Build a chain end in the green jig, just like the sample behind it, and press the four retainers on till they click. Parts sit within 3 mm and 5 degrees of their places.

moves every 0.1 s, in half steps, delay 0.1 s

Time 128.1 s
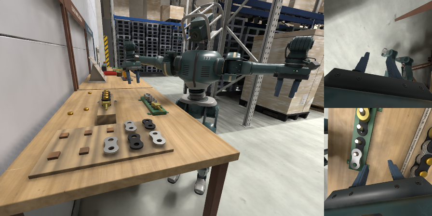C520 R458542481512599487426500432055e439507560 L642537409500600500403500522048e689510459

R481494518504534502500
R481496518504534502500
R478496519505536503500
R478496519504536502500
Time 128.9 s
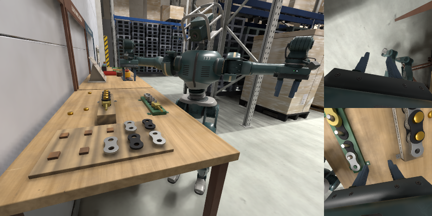C520 R449540489503599489403500478055e441511565 L642537409500600500403500522048e689510459

R481496518506536501500
R481494518504536500500
R480494519504536500500
R480496519504536500500
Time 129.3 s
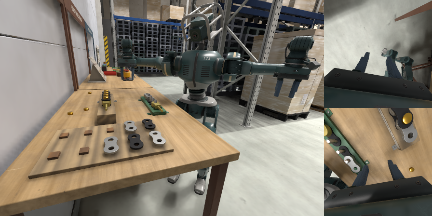C520 R445539493500600493400500505055e441512566 L642537409500600500403500522048e689510459

R481496518505534498500
R483496517505534498500
R486496516504536500500
R488496512503536499500e500508500 Le500498500
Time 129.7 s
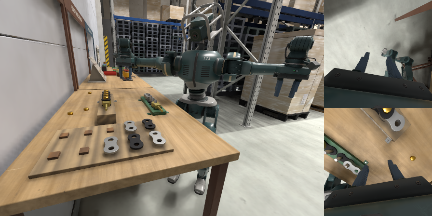C520 R441538497499600497405500532055e442513568 L642537409500600500403500522048e689510459

R491498509503534497500
R492500507503532497500
R494500508503526497500
R487502514503516499500
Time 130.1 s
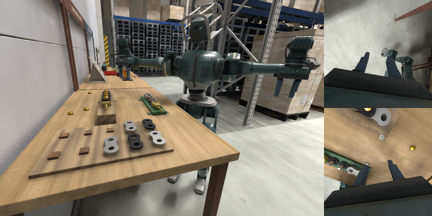C520 R439537499501600499417501556055e442514568 L642537409500600500403500522048e689510459

R482504516
R488504512
hold
R500500500
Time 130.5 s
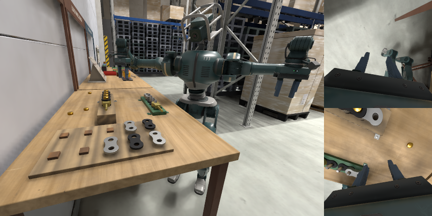C520 R437538502500600500419501558055e443515569 L642537409500600500403500522048e689510459

hold
B500500499
B502502493
B505504483
B509507470
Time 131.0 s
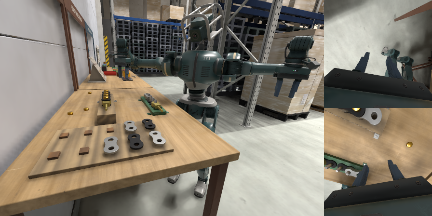C520 R437538504500600500420500560055e444515571 L639537406500600500403500525048e688510455

B513509458
B517511448
B519513439
B521514432
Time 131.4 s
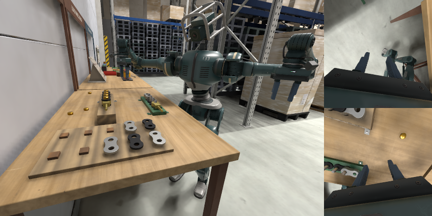C520 R436538516500600500430500572055e454515582 L621537388500600500408500539048e677510430

B523515428
B524515426
B523515426
B522515427
